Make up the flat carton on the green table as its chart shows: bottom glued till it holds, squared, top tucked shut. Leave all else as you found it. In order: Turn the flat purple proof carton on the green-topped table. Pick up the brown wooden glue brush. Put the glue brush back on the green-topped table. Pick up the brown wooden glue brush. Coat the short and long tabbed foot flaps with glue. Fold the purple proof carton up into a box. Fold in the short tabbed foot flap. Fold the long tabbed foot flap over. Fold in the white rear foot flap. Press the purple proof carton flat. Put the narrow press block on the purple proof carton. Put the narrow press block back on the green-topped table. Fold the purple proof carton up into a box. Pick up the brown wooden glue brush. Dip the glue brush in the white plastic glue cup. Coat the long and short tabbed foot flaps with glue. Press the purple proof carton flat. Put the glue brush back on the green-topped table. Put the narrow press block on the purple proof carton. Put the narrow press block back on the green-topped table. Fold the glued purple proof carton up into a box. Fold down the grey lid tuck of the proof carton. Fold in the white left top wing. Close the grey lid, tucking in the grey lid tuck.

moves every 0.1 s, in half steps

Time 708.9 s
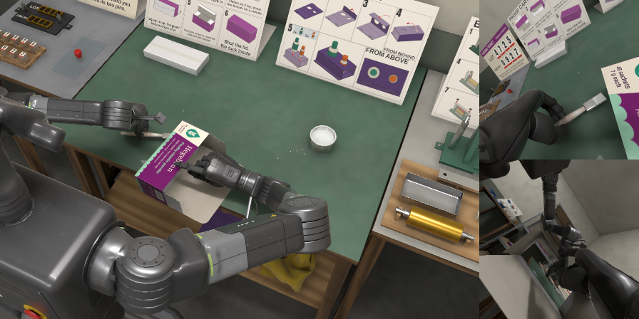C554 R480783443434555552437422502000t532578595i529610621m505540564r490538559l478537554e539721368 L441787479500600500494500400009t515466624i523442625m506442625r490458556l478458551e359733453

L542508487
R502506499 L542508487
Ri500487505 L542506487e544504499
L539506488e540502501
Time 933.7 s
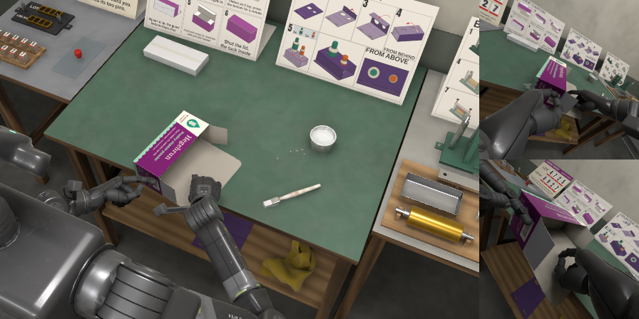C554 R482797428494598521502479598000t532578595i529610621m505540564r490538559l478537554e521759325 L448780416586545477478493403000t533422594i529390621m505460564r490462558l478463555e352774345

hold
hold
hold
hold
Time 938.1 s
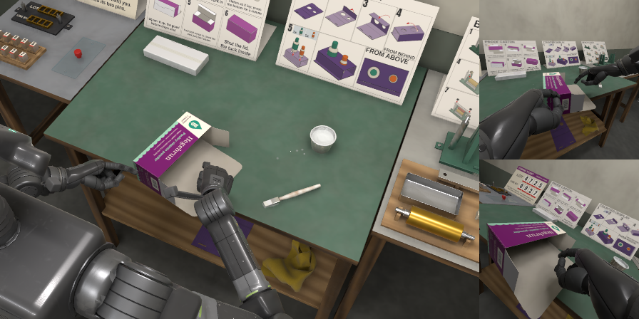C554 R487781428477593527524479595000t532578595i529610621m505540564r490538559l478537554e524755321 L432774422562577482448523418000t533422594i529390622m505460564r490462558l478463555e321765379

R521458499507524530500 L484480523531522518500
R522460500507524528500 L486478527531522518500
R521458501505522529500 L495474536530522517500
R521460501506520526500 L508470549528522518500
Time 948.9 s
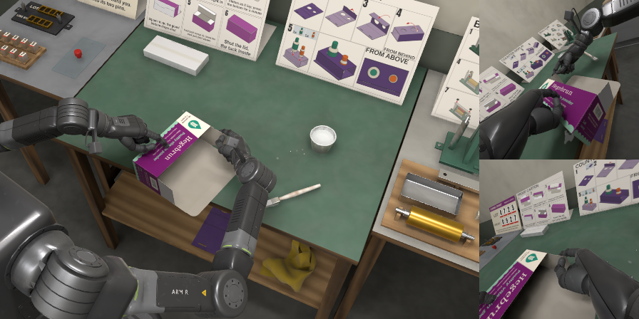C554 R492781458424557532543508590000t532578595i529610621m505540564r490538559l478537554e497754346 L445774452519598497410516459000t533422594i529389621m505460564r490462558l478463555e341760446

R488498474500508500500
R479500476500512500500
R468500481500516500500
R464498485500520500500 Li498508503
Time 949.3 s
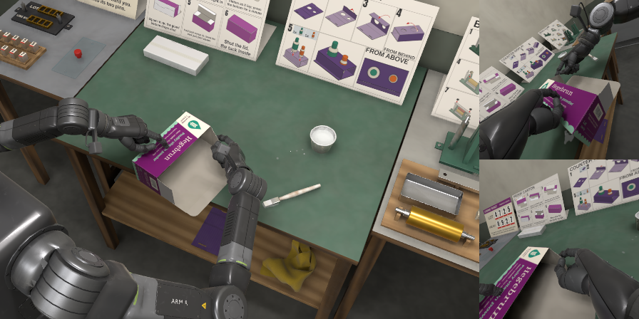C554 R488781454427557538551508586000t532578595i529610621m505540564r490538559l478537554e497756338 L445774452519598497410516459000t533422594i529390621m505460564r490462558l478463555e341760446

R461496491500520500500
R461498494500518500500
R461498501501516502500 Li498507502
R463498507501514502500
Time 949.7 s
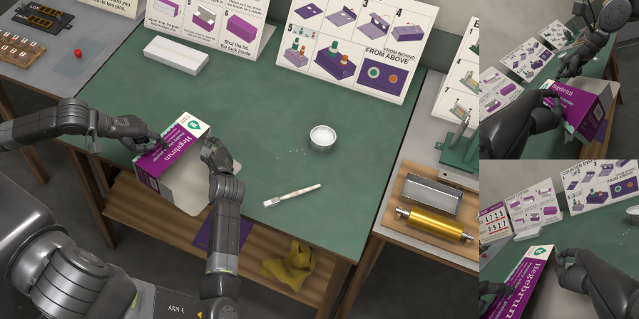C554 R481781453432556547561508579000t532578595i529610621m505540564r490538559l478537554e494759333 L445774452519598497410516459000t533422594i529391621m505460564r490462558l478463555e341760446

R466498515500510500500
R470498517500508500500
R480500513500506500500
hold
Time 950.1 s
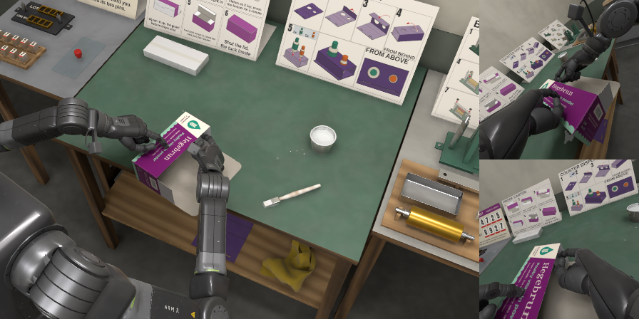C554 R476781456434556551565508576000t532578595i529610621m505540564r490538559l478537554e489763335 L445774452519598497410516459000t533422594i529391621m505460564r490462558l478463555e341760446

hold
hold
hold
Li497507503
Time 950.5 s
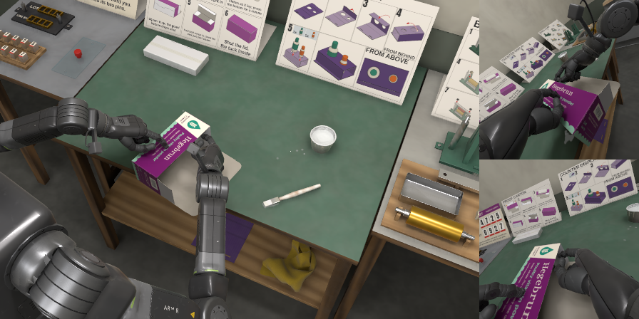C554 R476781456435556551565508575000t532578595i529610621m505540564r490538559l478537554e489763335 L445774452519598498410516459000t533422594i529391621m505460564r490462558l478463555e341760446

hold
R503498498 Li498506503
R520498480500494500500
R538498457500488500500e547464463
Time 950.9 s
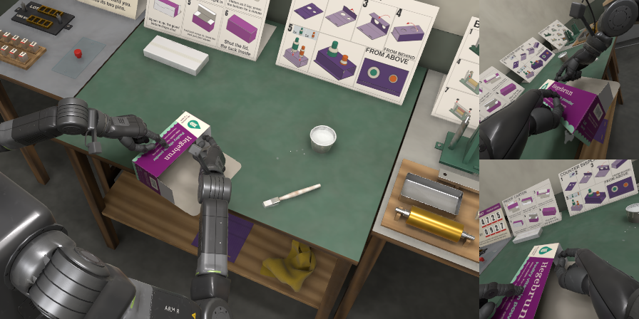C554 R478781454434556549563508577000t532578595i529610621m505540564r490538559l478537554e490762334 L445774452519598497410516459000t533422594i529390622m505460564r490462558l478463555e341760446

R544498425500486500500e552458432
R530496403500488500500e539460409
R499498391 Li498507502
R470496393
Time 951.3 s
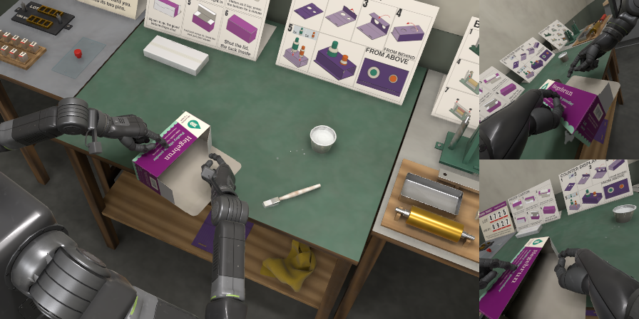C554 R482780435431556545559507581000t532578595i529610621m505540564r490538559l478537554e497755318 L445774452519598498410517459000t533422594i528391622m505460564r490462558l478463555e341760446

R448498394
R442496396 Li499505501
R440498400
R439498401
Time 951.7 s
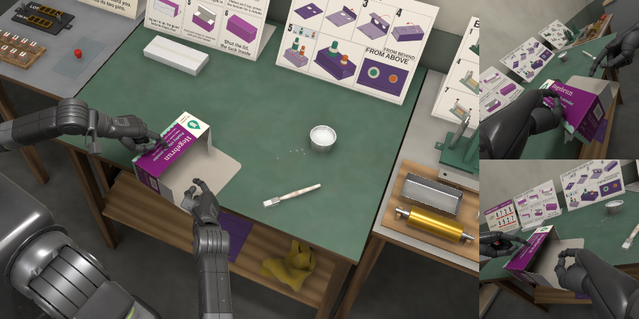C554 R472780415431556545559507581000t532578595i529610621m505540564r490538559l478537554e495750298 L445774452519598498410516459000t533422594i529390621m505460564r490462558l478463555e341760446

R426500410
R420502425
R441502457
hold
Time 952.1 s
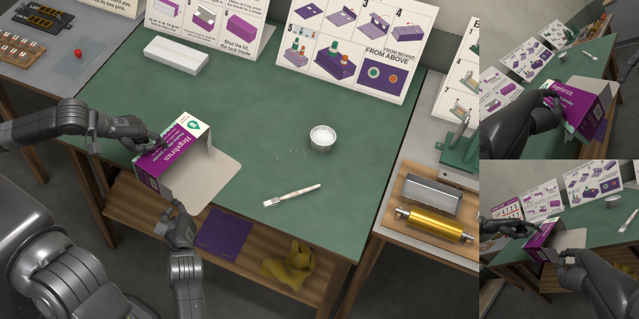C554 R459780402431556545559507581000t532578595i529610621m505540564r490538559l478537554e488747284 L445774451519598498410516459000t533422594i529390621m505460564r490462558l478463555e341760446

hold
hold
hold
Li498505502
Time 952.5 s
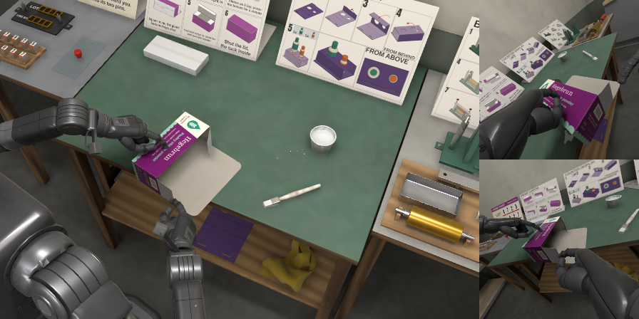C554 R459780403431556545558507581000t532578595i529610621m505540564r490538559l478537554e488747284 L445774452519598498410516459000t533422594i529391621m505460564r490462558l478463555e341760446

hold
R501500504
hold
hold
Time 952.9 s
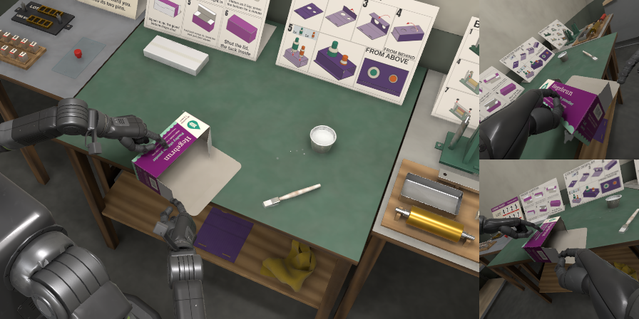C554 R459780403431556545558507581000t532578595i529610621m505540564r490538559l478537554e488747284 L445774452519598498410516459000t533422594i529390621m505460564r490462558l478463555e341760446

R500500503
hold
hold
R488500514 Li499505502
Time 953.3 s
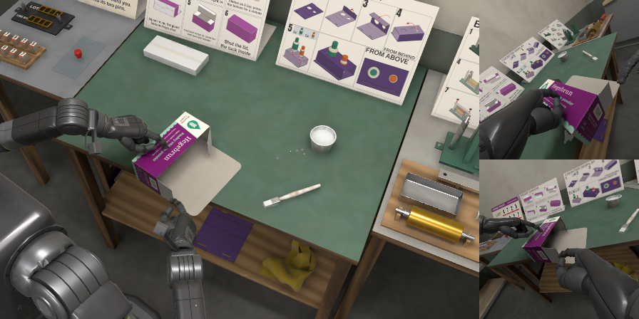C554 R459780403431556545558507581000t532578595i529610621m505540564r490538559l478537554e488747284 L445774452519598498410516459000t533422594i529390621m505460564r490462558l478463555e341760446

R475500526
R465502533
R468502534
R484502532
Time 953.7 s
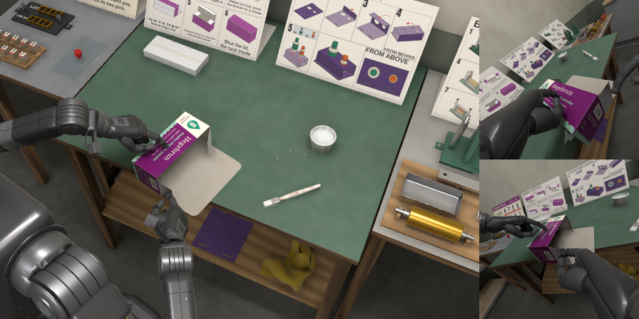C554 R453781409430556545558507581000t532578595i529610621m505540564r490538559l478537554e483755289 L445774452519598498410516459000t533422594i529390621m505460564r490462558l478463555e341760446

R502500526500498500500
R517500522500492500500
R524500522500488500500
R523500525500484500500
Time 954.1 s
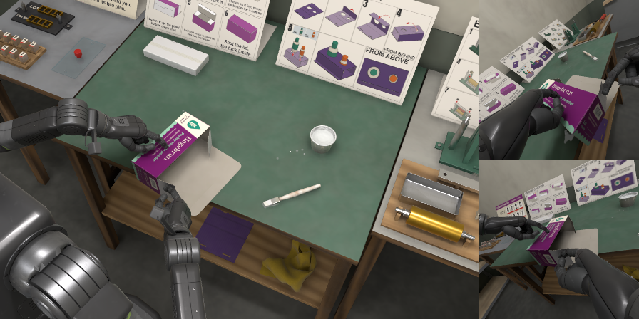C554 R456781413428556541554507584000t532578595i529610622m505540564r490538559l478537554e487755294 L445774452519598498410516459000t533422594i529390621m505460564r490462558l478463555e341760446

R522500526499484498500
R517498527499482498500
R513498528500480500500
R507498527498476501500
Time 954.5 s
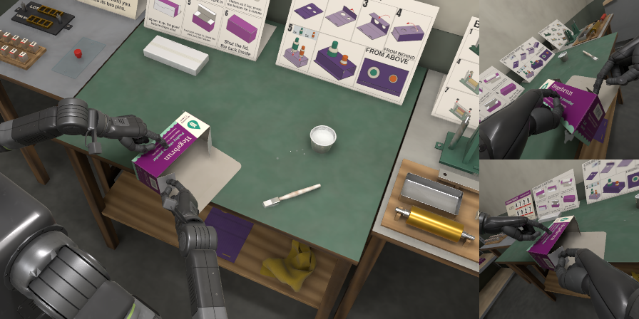C554 R459781417424556532543507590000t532578595i529610622m505540564r490538559l478537554e495751301 L445774452519598498410516459000t533422594i529390621m505460564r490462558l478463555e341760446

R502500526500474500500
R497498522500474500500
R493498520500478500500
R494498512500486500500 Li498505502
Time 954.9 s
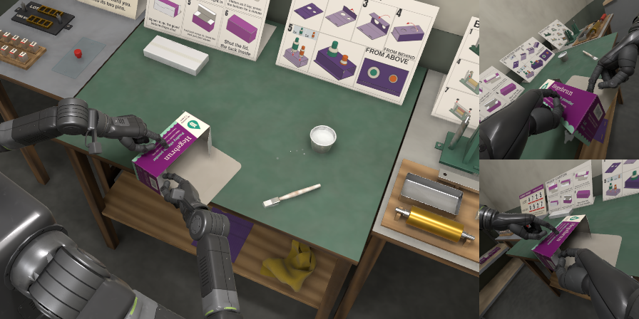C554 R458781421419556519528508596000t532578595i529610622m505540564r490538559l478537554e499751310 L445774452519598498410516459000t533422594i529390621m505460564r490462558l478463555e341760446

hold
hold
hold
hold
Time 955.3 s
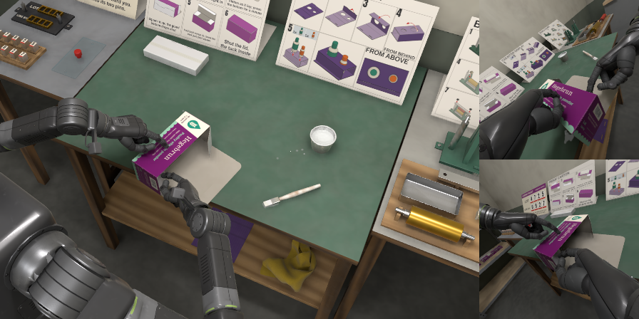C554 R458781421419556518527507596000t532578595i529610622m505540564r490538559l478537554e499751311 L445774452519598498410516459000t533422594i528390621m505460564r490462558l478463555e341760446

R500500500500502500500
R507500490500514500500
R517500475500526500500
R534498455500530500500
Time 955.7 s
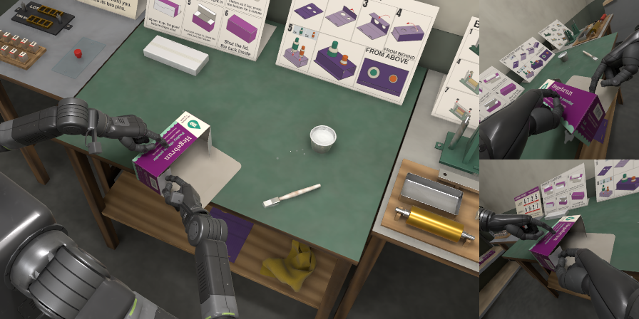C554 R460781418422556527537507593000t532578595i529610622m505540564r490538559l478537554e499750307 L445774452519598498410516459000t533422594i528390621m505460564r490462558l478463555e341760446

R546498441503526500500 Li499506502
R545508439512518499500
R534520445520510497500
R523530453526506495500e475488443
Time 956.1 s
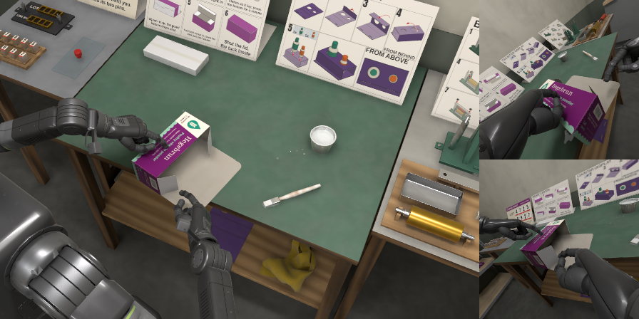C554 R468783407426554540547499588000t532578595i529610622m505540564r490538559l478537554e499741293 L445774452519598498410516459000t533422594i529390621m505460564r490462558l478463555e341760446

R519532461525506494500
R514530465526506495500
R515532464530506493500
R518536457534506492500
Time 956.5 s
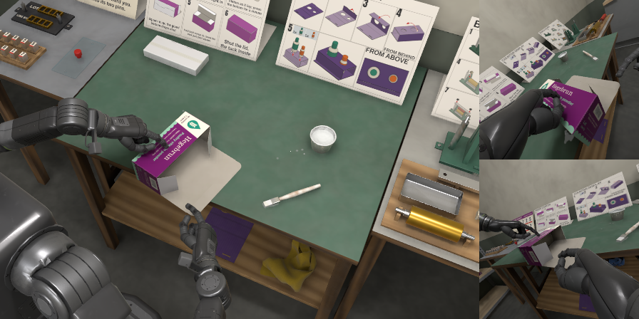C554 R471789400430548552550481584000t532578595i529610622m505540564r490538559l478537554e483750282 L445774452519598498410516459000t533422594i529390621m505460564r490462558l478463555e341760446

R520538453536506491500
R519538456537506493500
R513528470528504494500
R506514488
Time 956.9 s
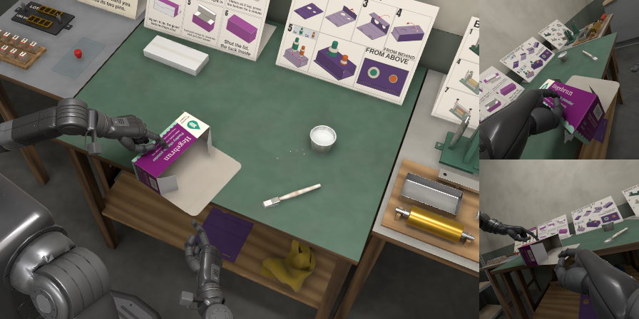C554 R474795393434539564552462576000t532578595i529610622m505540564r490538559l478537554e458762282 L445774452519598498410516459000t533422594i529390621m505460564r490462558l478463555e341760446

hold
hold
Li499505501
hold
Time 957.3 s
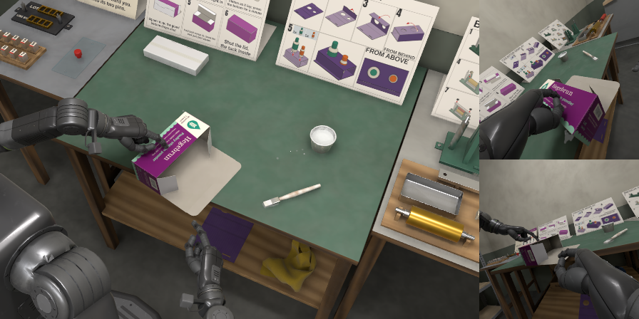C554 R475795393434539564552461576000t532578595i529610622m505540564r490538559l478537554e457763282 L445774452519598498410516459000t533422594i529391621m505460564r490462558l478463555e341760446

hold
hold
Li498506502
hold
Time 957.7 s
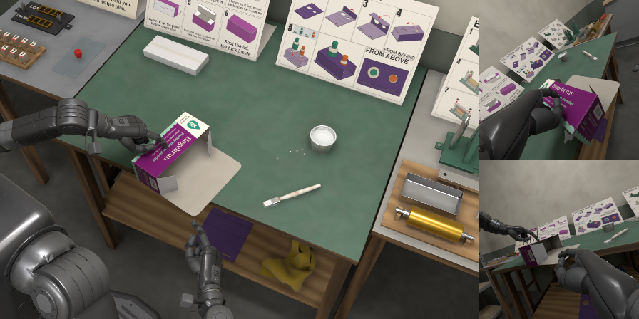C554 R474795393434539564552461577000t532578595i529610622m505540564r490538559l478537554e457763282 L445774452519598498410516459000t533422594i529390621m505460564r490462558l478463555e341760446

hold
hold
Li498506503
hold
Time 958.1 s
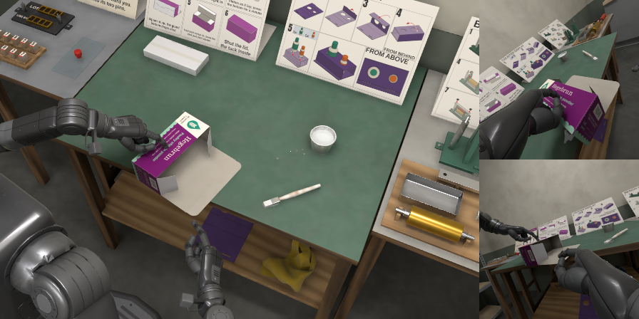C554 R474795393434539564551461577000t532578595i529610622m505540564r490538559l478537554e457763282 L445774452519598498410516459000t533422594i529390621m505460564r490462558l478463555e341760446

hold
Li499505502
hold
hold
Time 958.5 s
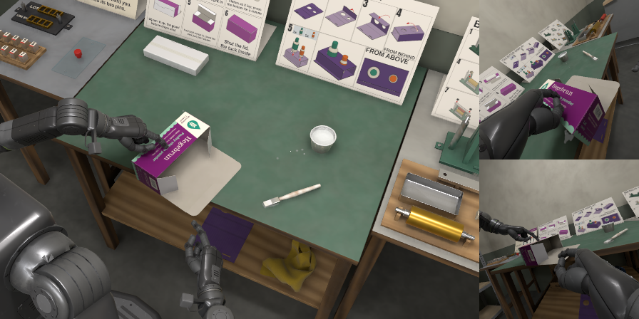C554 R474795393434539564551461577000t532578595i529610622m505540564r490538559l478537554e457763282 L445774452519598498410516459000t533422594i529390622m505460564r490462558l478463555e341760446

hold
hold
hold
Li499505501
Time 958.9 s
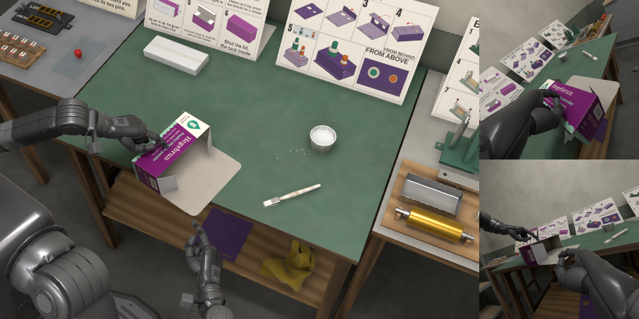C554 R474795393434539564551461577000t532578595i529610622m505540564r490538559l478537554e457763282 L445774452519598498410516459000t533422594i529390622m505460564r490462558l478463555e341760446

hold
hold
hold
hold
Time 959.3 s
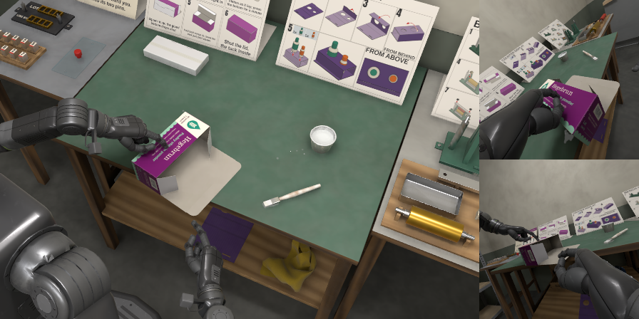C554 R474795393434539564551461577000t532578595i529610622m505540564r490538559l478537554e457763282 L445774452519598498410516459000t533422594i529390621m505460564r490462558l478463555e341760446

hold
hold
hold
hold
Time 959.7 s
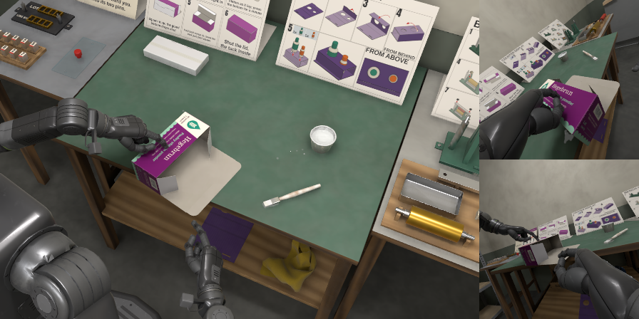C554 R474795393434539564551461577000t532578595i529610622m505540564r490538559l478537554e457763282 L445774452519598498410516459000t533422594i529390621m505460564r490462558l478463555e341760446

hold
R499524506 Li498505502
R497546510e495516524
R495562514
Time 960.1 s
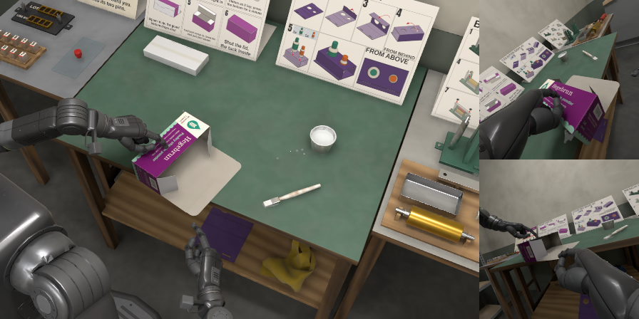C554 R474800394434539564552461577000t532578595i529610622m505540564r490538559l478537554e457765284 L445774452519598498410516459000t533422594i529390621m505460564r490462558l478463555e341760446

R498558517
R499538528
R500516540
R500500547 Li499505503
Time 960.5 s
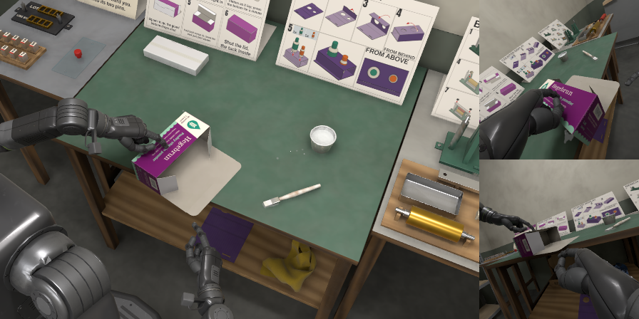C554 R474807399434539564551461576000t532578595i529610622m505540564r490538559l478537554e456769291 L445774452519598498410516459000t533422594i529390621m505460564r490462558l478463555e341760446

R500496547
R500490540
R499484533 Li499505502
R502480519 Li499506502
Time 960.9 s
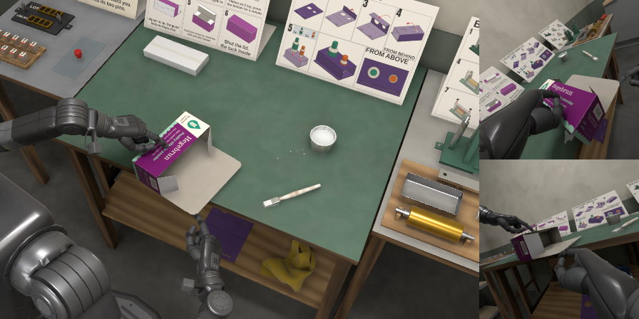C554 R474805406434539564551461577000t532578595i529610622m505540564r490538559l478537554e458770295 L445774452519598498410516459000t533422594i529390622m505460564r490462558l478463555e341760446

R500476507 Li499504501
R501474502497500500500 Li499505502
R502472499495500496500 Li499504501
R503470500489500496500
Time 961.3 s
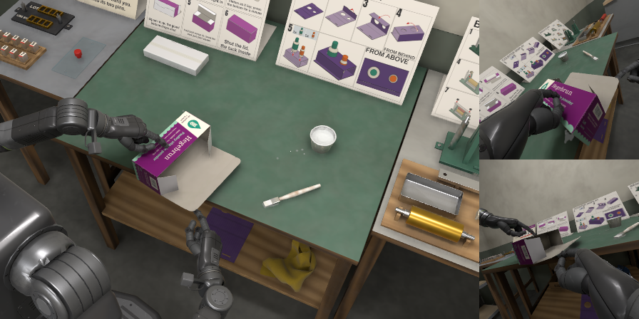C554 R474800406434541563551462577000t532578595i529610622m505540564r490538559l478537554e460769293 L445774452519598498410516459000t533422594i529389621m505460564r490462558l478463555e341760446

R500466500484500492500e552464466
R497464502480500490500e571452465
R491466504479500488500e586442471 Li500507502
R487468510478500487500e608430484
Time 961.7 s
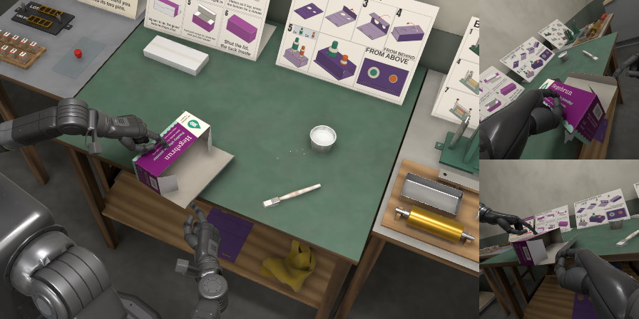C554 R473794407437553557549470582000t532578595i529609622m505540564r490538559l478537554e472760287 L445774452519598498410516459000t533422594i529389621m505460564r490462558l478463555e341760446

R484474512478500487500e628412502
R486484511480500490500e612420516 Li499507502
R487488510485500494500e574444520
R487490510489498496500e517492510
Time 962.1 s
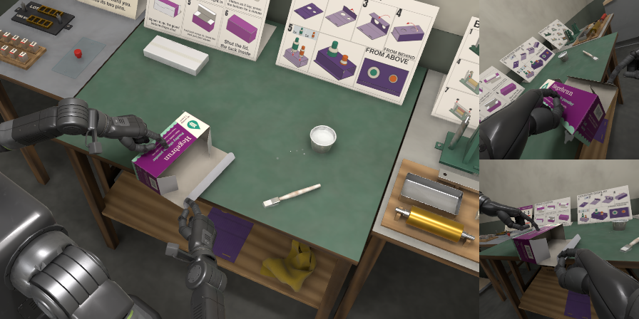C554 R470792408441564550547477585000t532578595i529610622m505540564r490538559l478537554e492746289 L445774452519598498410516459000t533422594i529391621m505460564r490462558l478463555e341760446

R490492507491500494500e486518501
Re479520498
R500500503496502498500
hold
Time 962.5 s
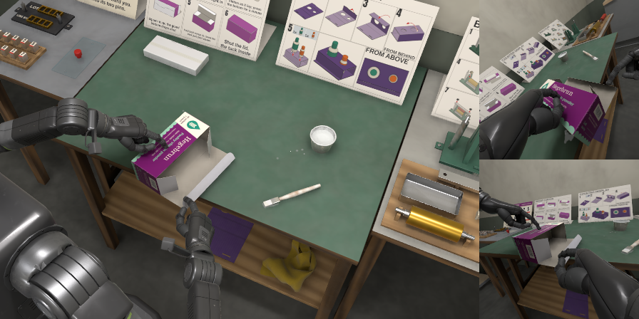C554 R470791408443567548547479586000t532578595i529610622m505540564r490538559l478537554e490749289 L445774452519598498410516459000t533422594i529391621m505460564r490462558l478463555e341760446

R500500503501498502500
R498500501505496504500
R506504498508500504500e552454513 Li498505502
R510508500508502504500e564440529
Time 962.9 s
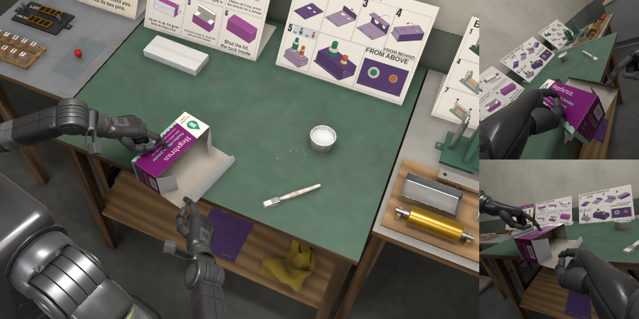C554 R470792408441564550546476585000t532578595i529610621m505540564r490538559l478537554e495745290 L445774452519598498410516459000t533422594i529391621m505460564r490462558l478463555e341760446

R512508499508504504500e575430541
R517512492512502506500e565434541 Li498505502
R521522484518502507500
R513528478521498502500
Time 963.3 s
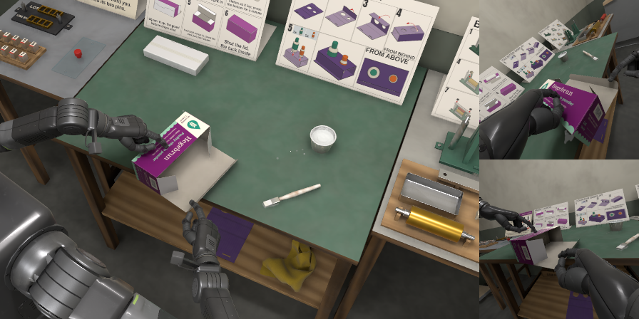C554 R474795407440557556549470582000t532578595i529610621m505540564r490538559l478537554e506734297 L445774452519598498410516459000t533422594i528391621m505460564r490462558l478463555e341760446

R504524472520500487500
R499516468520504473500 Li499505502
R498512467519508466500
R497510470519508466500
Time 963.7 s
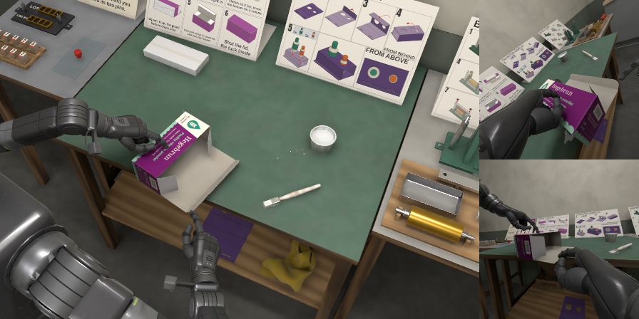C554 R474798401451558565544452576000t532578595i529610621m505540564r490538559l478537554e504735294 L445774452519598498410516459000t533422594i528390621m505460564r490462558l478463555e341760446

R499508471517506465500
R501508472517506465500
R501506472518508464500 Li499505502
R501506472518508464500
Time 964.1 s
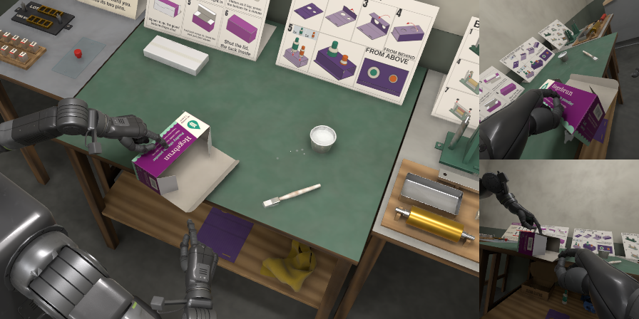C554 R475799395468559574534434567000t532578595i529610621m505540564r490538559l478537554e501737290 L445774452519598498410516459000t533422594i529390622m505460564r490462558l478463555e341760446

R501506472517508465500
R503504478514506472500
R500502487508502484500
hold
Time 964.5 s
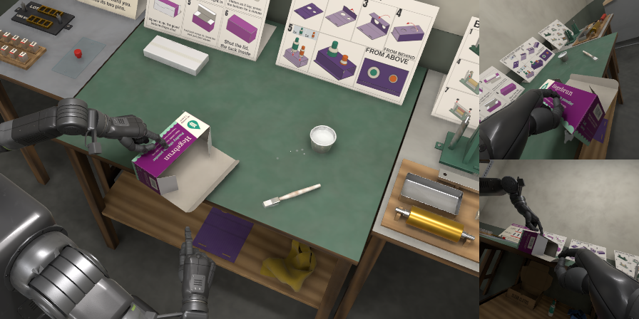C554 R476800391480557580524424560000t532578595i529610621m505540564r490538559l478537554e498738287 L445774452519598498410516459000t533422594i529390622m505460564r490462558l478463555e341760446

hold
R500500503500500500500 Li499505501
hold
Rt500495506i498500500
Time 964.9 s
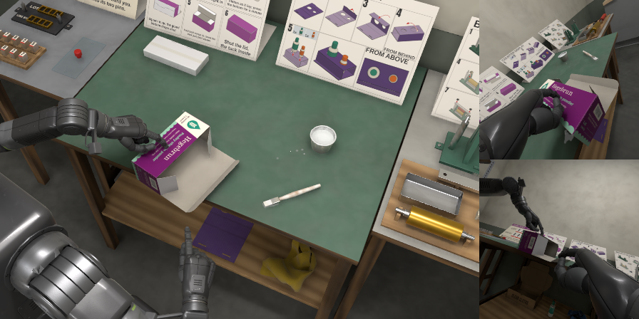C554 R476800391480557580524424560000t532578595i529610621m505540564r490538559l478537554e498738288 L445774452519598498410516459000t533422594i529390621m505460564r490462558l478463555e341760446

Rt498477521i493499501m500500503r500500501l501500501
Rt491442531i490496502m501501505r500501503
Rt484421522i492494503m501503508l501500502 Li499505502
Rt487441509i493496502m501503507r500502505l501501504
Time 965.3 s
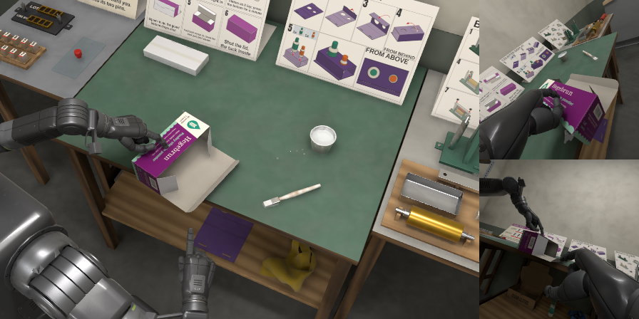C554 R476800391480557580524424560047t521512627i519606624m506542571r490538561l479537556e498738288 L445774452519598498410516459000t533422594i529390621m505460564r490462558l478463555e341760446

Rt491466497i496499500m500502505
Rt496484496r500501503l500501502
hold
Rt499495499r500501501l500501501
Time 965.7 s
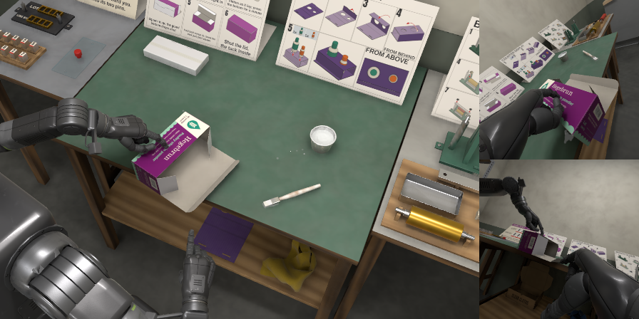C554 R476800391480557580524424560070t515488623i516602625m506543574r490540565l479538559e498738288 L445774452519598498410516459000t533422594i529390621m505460564r490462558l478463555e341760446

hold
hold
hold
hold
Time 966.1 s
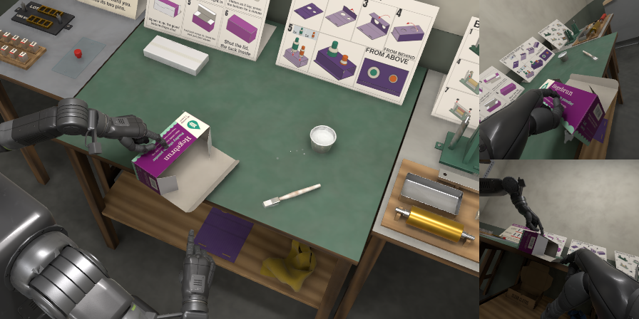C554 R476800391480557580524424560071t515487623i516602625m506543574r490540566l479539560e498738288 L445774452519598498410516459000t533422594i529390621m505460564r490462558l478463555e341760446

hold
hold
hold
R492496513502506486500t500504501i499498500 L498500501
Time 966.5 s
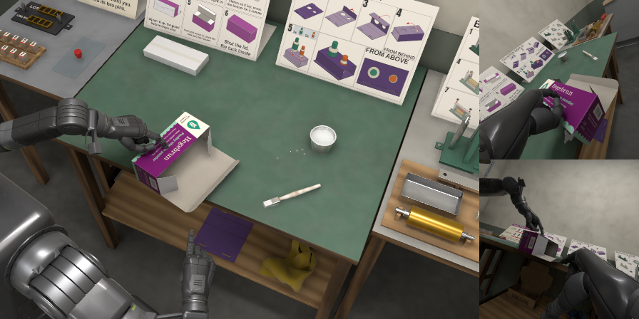C554 R476800391480557580524424560070t515488623i516602625m506543574r490540566l479539560e498738288 L445774452519598498410516459000t533422594i529390621m505460564r490462558l478463555e341760446

R485492524507510472500t500510502i499492501 L500492500
R477490532510512463500t500514501i499489500 L500472500i499504502
R478490531511512462500t500512501i500494499e476536508 L502456503501502502500
R477492530511512462500 L512462513506512498500i500498500
